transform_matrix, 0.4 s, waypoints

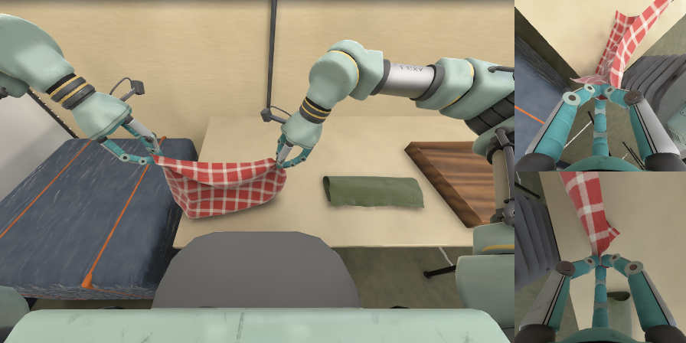R 425 -69 181, -3 31 -95, 78 -59 -21, 3, tips 0 -9 147, 8 5 147, -8 6 147. L 399 248 239, -1 -45 -90, -9 -89 45, 0, tips 0 7 147, 4 -3 148, -10 -6 147. Base. Head 0 50. Camera 102 1 528, 64 0 -77, 0 -100 0
right matrix: 0.622 0.782 -0.025 0.425 0.750 -0.587 0.305 -0.069 0.224 -0.209 -0.952 0.181; gripper: 0.003; thumb: 0.000 -0.009 0.147; index: 0.008 0.005 0.147; middle: -0.008 0.006 0.147
left matrix: 0.996 -0.086 -0.012 0.399 -0.082 -0.891 -0.446 0.248 0.028 0.445 -0.895 0.239; gripper: 0.000; thumb: 0.000 0.007 0.147; index: 0.004 -0.003 0.148; middle: -0.010 -0.006 0.147
base: 0.000 0.000 0.000
head: -0.001 0.871

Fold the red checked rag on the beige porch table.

right matrix: 0.764 0.645 0.002 0.405 0.599 -0.710 0.371 -0.110 0.240 -0.282 -0.929 0.296; gripper: 0.000; thumb: 0.000 0.004 0.140; index: -0.008 -0.004 0.137; middle: 0.008 -0.005 0.137
left matrix: 0.985 -0.170 0.003 0.405 -0.157 -0.915 -0.371 0.231 0.066 0.365 -0.929 0.294; gripper: 0.003; thumb: 0.000 -0.007 0.140; index: -0.012 0.007 0.137; middle: 0.007 0.004 0.137
